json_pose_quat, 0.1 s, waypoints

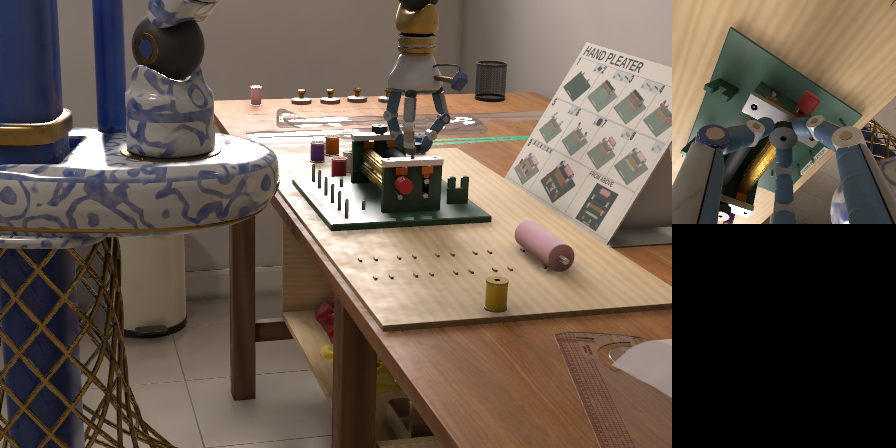R 450 43 935, 0 0 -100, -96 -27 0, 22, tips 0 -20 146, 15 9 146, -17 10 146. Base. Camera 296 -1751 1338, 2 96 -29, 100 -1 2
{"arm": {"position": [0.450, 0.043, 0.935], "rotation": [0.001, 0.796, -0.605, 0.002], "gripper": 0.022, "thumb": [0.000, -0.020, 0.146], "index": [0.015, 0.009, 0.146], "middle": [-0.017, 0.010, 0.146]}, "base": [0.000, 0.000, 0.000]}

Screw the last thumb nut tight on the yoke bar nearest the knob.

{"arm": {"position": [0.450, 0.043, 0.931], "rotation": [0.001, 0.793, -0.609, 0.000], "gripper": 0.007, "thumb": [0.000, -0.006, 0.140], "index": [-0.005, -0.003, 0.134], "middle": [0.002, -0.001, 0.135]}}
